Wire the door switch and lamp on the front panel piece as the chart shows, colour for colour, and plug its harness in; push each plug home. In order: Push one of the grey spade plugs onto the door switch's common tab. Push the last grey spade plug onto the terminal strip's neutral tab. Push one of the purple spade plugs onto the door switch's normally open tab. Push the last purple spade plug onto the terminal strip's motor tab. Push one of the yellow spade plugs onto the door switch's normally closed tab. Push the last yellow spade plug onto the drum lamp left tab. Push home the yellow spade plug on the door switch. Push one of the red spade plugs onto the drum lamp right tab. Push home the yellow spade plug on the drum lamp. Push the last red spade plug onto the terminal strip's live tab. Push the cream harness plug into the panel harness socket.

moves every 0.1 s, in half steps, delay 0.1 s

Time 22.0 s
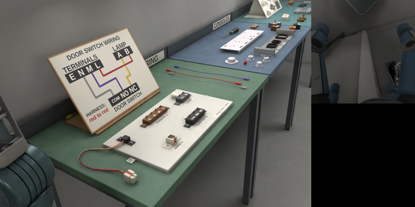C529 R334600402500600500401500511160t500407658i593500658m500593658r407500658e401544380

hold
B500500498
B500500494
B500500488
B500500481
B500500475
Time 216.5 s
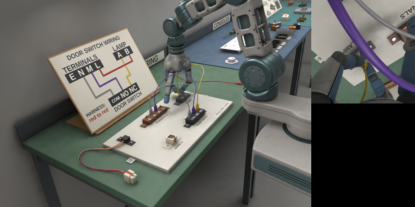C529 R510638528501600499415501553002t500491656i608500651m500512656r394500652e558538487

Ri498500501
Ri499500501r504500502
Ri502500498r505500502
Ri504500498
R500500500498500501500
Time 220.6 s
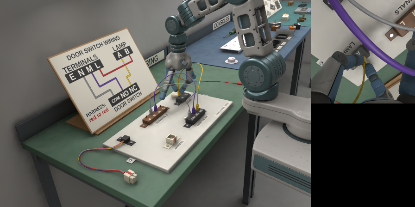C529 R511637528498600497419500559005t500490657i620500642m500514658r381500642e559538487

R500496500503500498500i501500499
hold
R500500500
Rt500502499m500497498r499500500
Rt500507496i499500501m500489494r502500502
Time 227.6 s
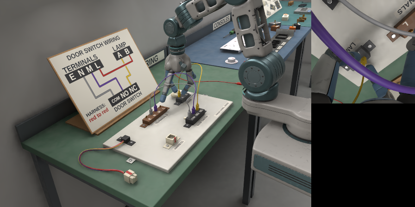C529 R511639528500600500419500559021t500480657i621500641m500520657r379500641e558538486

Rt500501500m500499500
hold
hold
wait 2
R506498510
R515496521
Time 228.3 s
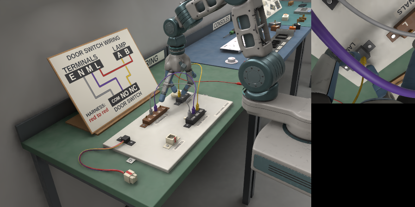C529 R511639528500600500419500559020t500480657i624500638m500519657r376500638e558538486

R527494537
R536488548
R542470561
R546446568
R539418561
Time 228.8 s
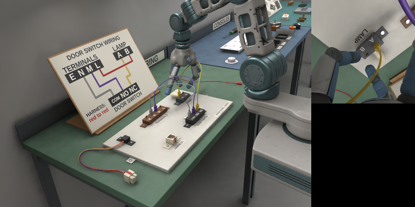C529 R518635538500600500419500559020t500480657i624500638m500519657r376500638e562538490

R531392547
R522368533
R514368515
R502374503
R510380501497502499500
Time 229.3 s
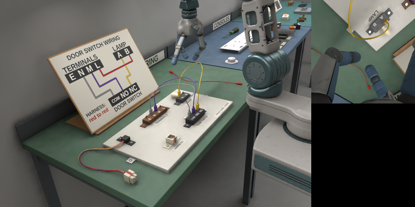C529 R525604549500600501419500559020t500480657i624500638m500519657r376500638e569537491

R549414512497510499500
R588456526499520498500
R611492533499526498500
R616518533500526500500
R605550530500524500500
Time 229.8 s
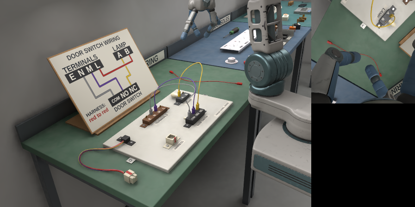C529 R541589553500600500427500568020t500480657i624500638m500519657r376500638e576536491

R595570529500518500500
R584576526499496498500
R574572521499466498500
R555556513502434499500
R537538510502410499500
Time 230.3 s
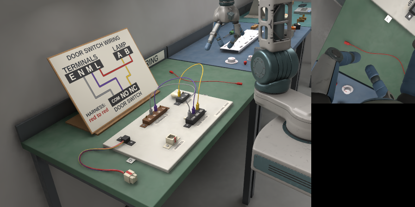C529 R566606561500600499428501569020t500480657i624500638m500519657r376500638e585535492

R529528508500400500500
R526528508500396500500
R529530508500396500500
R527530507502398499500
R525532506500398500500
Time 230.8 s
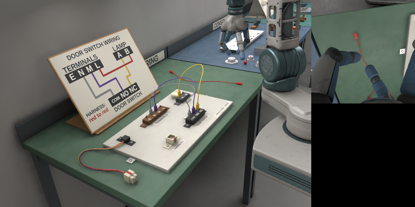C529 R575616563501600500403500478020t500480657i624500638m500519657r376500638e594535496

R522534505500398500500
R518546506500404500500
R515556505501416502500
R508568502500448500500
R504574500502480499500
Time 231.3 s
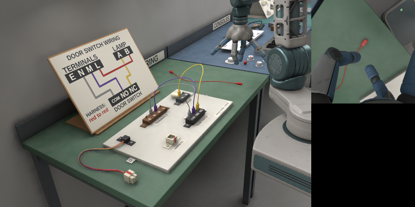C529 R580626565500600500447500415020t500480657i624500638m500519657r376500638e599536500

R500568500502494499500
R500554500
R502536499
R500522500
hold
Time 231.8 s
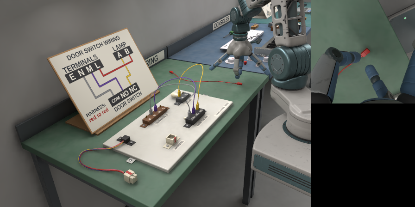C529 R580642565501600500456500410020t500480657i624500638m500519657r376500638e597538507

R500502500
hold
hold
R500488500
R499474498
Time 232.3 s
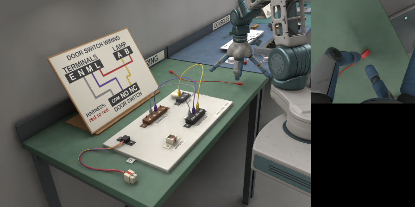C529 R580643565501600500456501410020t500480657i624500638m500519657r376500638e597538507

R499454498500502500500
R494440494500510500500
R482432478500540500500
R471432459500568500500
R463438450498586501500
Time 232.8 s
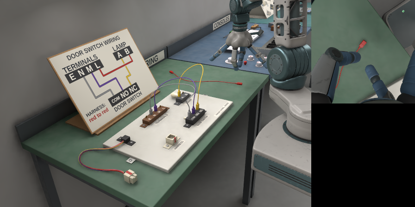C529 R578629562501600501439501420020t500480657i624500638m500519657r376500638e598536500

R462446448498592501500
R461450447498592501500
R460450445497592499500
R458450446497594499500
R455454445500590500500
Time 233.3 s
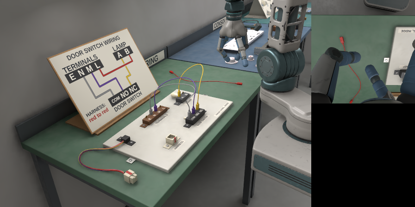C529 R568614548500600500400500492020t500480657i624500638m500519657r376500638e594535483

R443464436500576500500
R432476427497560499500
R424490425497546499500
R419496425498534501500
R418498423498530501500
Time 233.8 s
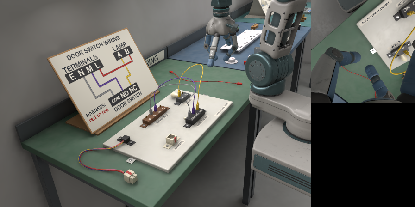C529 R551608529501600500413501549020t500480657i624500638m500519657r376500638e588536469

R421502424498528501500
R428524431500524500500
R439546439500518500500
R456564447
R473572456499500503500
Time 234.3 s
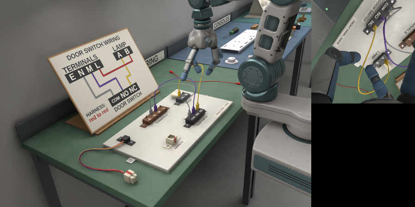C529 R532614511501600500425501567020t500480657i624500638m500519657r376500638e583536462

R483570461499492503500
R486562462498488501500
R486552466498490501500
R486544473501492502500
R489536481501494502500
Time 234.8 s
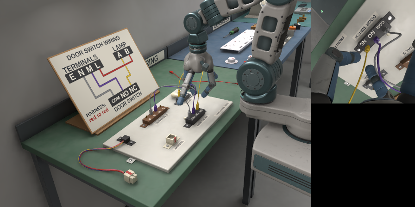C529 R527631501501600500421501562020t500480657i624500638m500519657r376500638e579535462

R492528486500494500500
R497520490
R497512495
R498504497
R499502498
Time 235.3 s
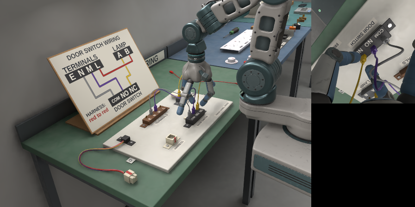C529 R526637498501600500419501559020t500480657i624500638m500519657r376500638e576535463

hold
hold
R502500503500498500500t500505500m500496500
R503500505
Rt500505500m500495500
Rt500505500m500495500
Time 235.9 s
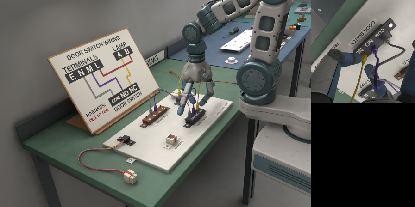C529 R526637498501600500419501558013t500484657i624500638m500516657r376500638e576535463

Rt500505500m500495500
Rt500505500m500495500
Rm500495500
Rt500499500m500497500
R499500503t500503498i498500502m500496498r502500501
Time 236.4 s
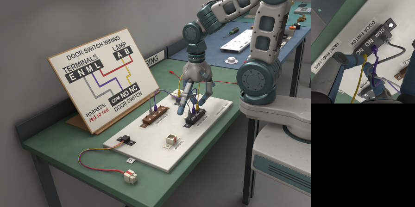C529 R526637498501600500419501558003t500489658i624500638m500511658r376500638e576535463

Rt500504498i497500503r503500503
R500500500i496500504m500496498r504500504
Ri495500505r506500505
Rt500505498m500494497r503500503
R499500498t500510495i498500502m500486492r503500502
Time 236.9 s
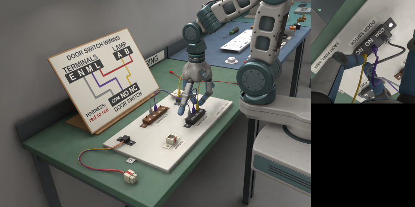C529 R526637498501600500419501558002t500490658i620500642m500511658r381500642e576535463

Rt500516491i498500502m500477485r505500504
R498500497t500519489i496500503m500473482r507500505
R498500497i494500505r507500505
R498498497i494500505r507500505
Ri494500504r507500505
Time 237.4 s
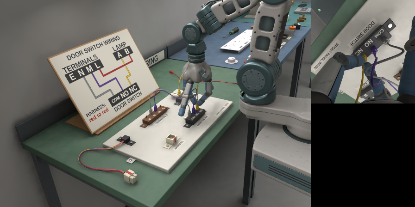C529 R526637498501600500419501558000t500492657i614500647m500510657r388500648e576535463

Rr507500505
hold
Ri495500503r501500501
Ri494500503r497500498
R500500500
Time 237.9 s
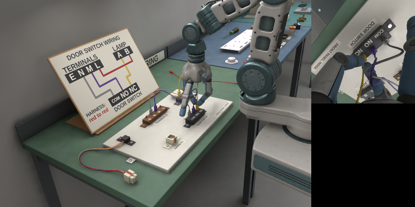C529 R526637498501600500419501558000t500492657i607500651m500510657r395500653e576535463

R501506497i495500503r496500498
R500512496i494500503
hold
R501510497
hold
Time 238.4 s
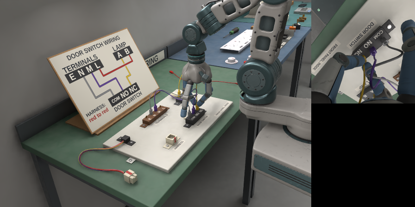C529 R525637497500600500419500558000t500492657i599500655m500510657r391500650e576535463

hold
hold
hold
R504514500
R506516499
hold
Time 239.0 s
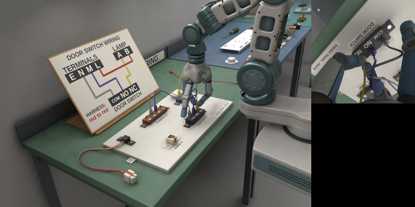C529 R525638497500600500419500558000t500492657i598500655m500510657r391500650e576535463

R503514498
hold
hold
R503520498
R503524498
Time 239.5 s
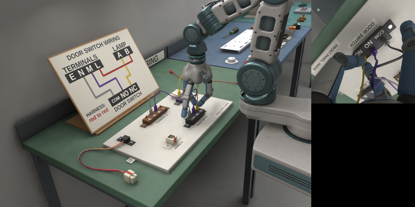C529 R526638497500600500419500558000t500492657i598500655m500510657r391500650e576535463

R503524498
hold
hold
hold
R502510499
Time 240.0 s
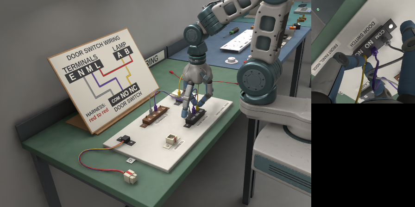C529 R526638498500600501419499558000t500492657i598500655m500510657r391500650e576535463

R501500502
R501496502
R500494500
R500498500
R500502500
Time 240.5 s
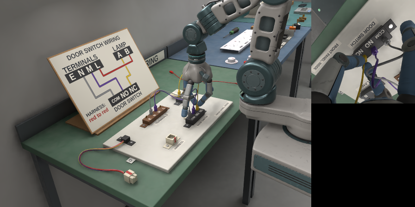C529 R526637498501600500419501558000t500492657i598500655m500510657r391500650e576535463

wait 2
Rt500517489i499500500
Rt500510493i506500497m500481488r496500497
Rt500498498i517500490m500497496r494500496
Rt500490501i518500489m500508500r488500490
Rt500489501i514500490m500510500
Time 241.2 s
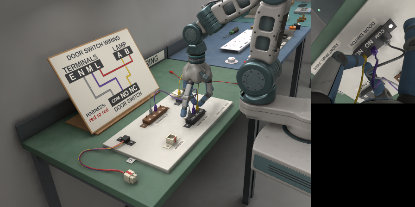C529 R526638498501600500419501558002t500490656i607500651m500511657r387500648e576535463

Rt500490501i513500490m500510501r491500492
Rt500496500m500505501
Rr497500497
Rt500501500i503500498
Rm500499500
hold
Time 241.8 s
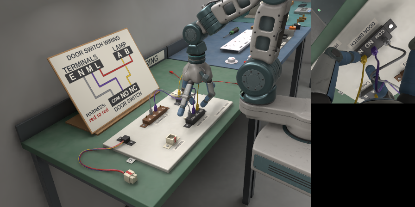C529 R526638498501600500419501558021t500480657i624500638m500520658r376500638e576535463

hold
R504496507
R508488514500502500500
R515478524500504500500
R516466530500506500500
R515448536500508500500
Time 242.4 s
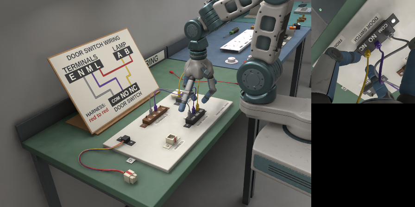C529 R528633502501600500420501560020t500480657i624500638m500519657r376500638e579535463

R514432538500510500500
R517416539500508500500
R524406544
R542420554500492500500
R560444564499480498500
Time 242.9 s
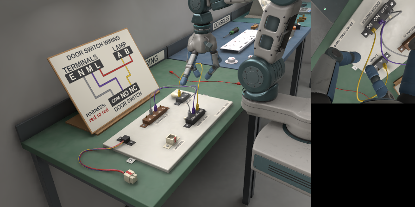C529 R533614512500600500423500564020t500480657i624500638m500519657r376500638e583536462

R574472572499472498500
R580494578500466500500
R583504578500464500500
R583506578502462499500
R578516579502450499500
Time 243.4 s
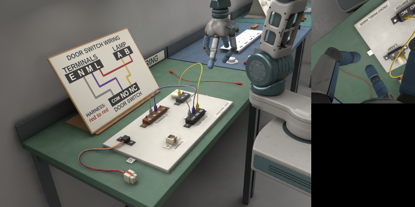C529 R554609532500600499408500540020t500480657i624500638m500519657r376500638e589536469

R570528577502434499500
R558540568502420499500
R546546561502410499500
R540548555502408499500
R540550555502408499500
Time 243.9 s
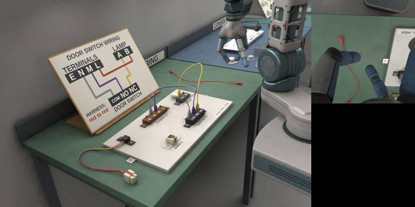C529 R570618550500600499404500472020t500480657i624500638m500519657r376500638e595535484

R540552555503406501500
R538552554501410502500
R531560544500426500500
R521566531502448499500
R509562515503472501500
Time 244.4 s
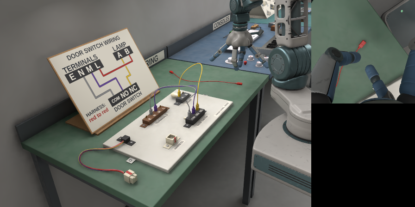C529 R580633564500600499450499414020t500480657i624500638m500519657r376500638e599536501

R502552503
R499538498
R499524498
R500510500
R500502500
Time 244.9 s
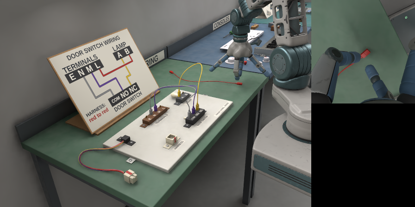C529 R580644565500600500456500410020t500480657i624500638m500519657r376500638e598538508

hold
hold
R502508499500502500500
R502518499
R502528499500504500500
R502532499500504500500
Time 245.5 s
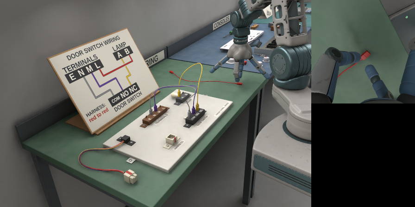C529 R581646565500600500455500411020t500480657i624500638m500519657r376500638e598538509

R502526499
R502516499
hold
R500502500
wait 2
Rt500504500m500496500
hold
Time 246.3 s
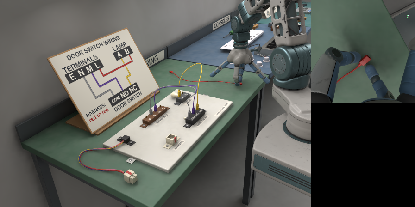C529 R581651565500600500454500411020t500480657i624500638m500519657r376500638e597539512

Rt500504500m500496500
Rt500504500m500496500
Rt500504500m500496500
Rt500504500m500496500
Rt500501499m500498499
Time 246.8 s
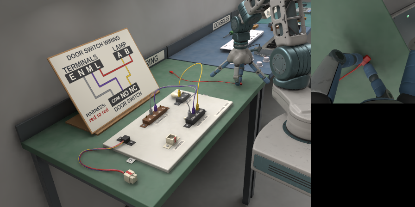C529 R581651565500600500454500411009t500486657i624500638m500514657r376500638e597539512

R500504500i499500501r502500502
Ri498500502r503500503
hold
Ri498500502
hold
hold
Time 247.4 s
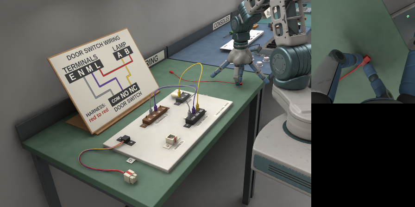C529 R581651565500600500454500411008t500486657i621500641m500514657r379500641e597539512

hold
R500494500497500490500
R499486503490502480500
R497472502485504472500
R502464499481510465500
R513466494482526471500
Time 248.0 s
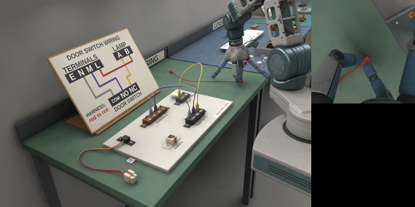C529 R582647565515599492452500412008t500486657i621500641m500514657r379500641e592541514

R523476488487544482500
R539484483491556489500
R547488481493562492500
R548488483492564495500
R550488482492566495500
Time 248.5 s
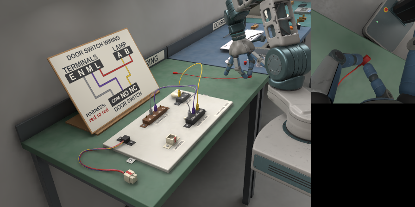C529 R590641561519594473418501443008t500486657i621500641m500514657r379500641e590543518

R550488482491566496500
R549488480492566498500
R550488479493566500500
R546488479493564500500
R519490486496562500500
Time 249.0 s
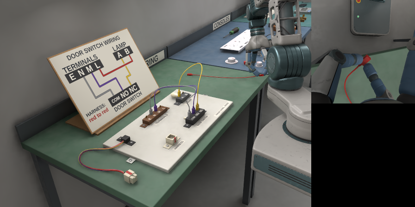C529 R604637555498591460400501506008t500486657i621500641m500514657r379500641e601542518

R486492497496560500500
R449494508497548502500
R422496517498536501500
R406496519498530501500
R403496521498530501500
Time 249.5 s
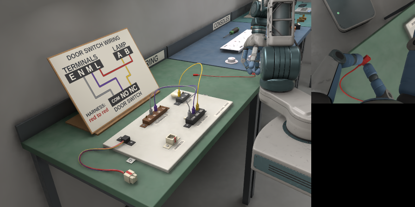C529 R590636557482591462411501545008t500486657i621500641m500514657r379500641e598545519

R405498520499530503500
R405498520499530503500
R405498520499530503500
R403498521499530503500
R402498520499528503500
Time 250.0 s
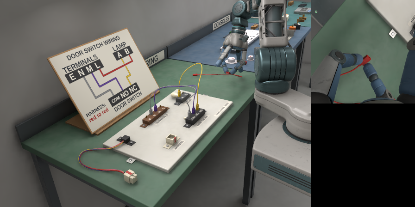C529 R567635562473590467425502566008t500486657i621500641m500514657r379500641e593548523

R402498515499528503500
R402498501498522501500
R406500484495516499500
R409500466492508495500
R414500451491504494500
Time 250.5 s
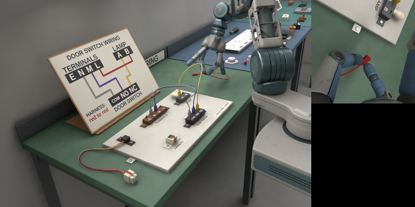C529 R542635561467590470439505579008t500486657i621500641m500514657r379500641e583550524

R420498438492500495500
R427500434493498497500
R432500431497498495500
R434500430502494492500
R444506438507478489500
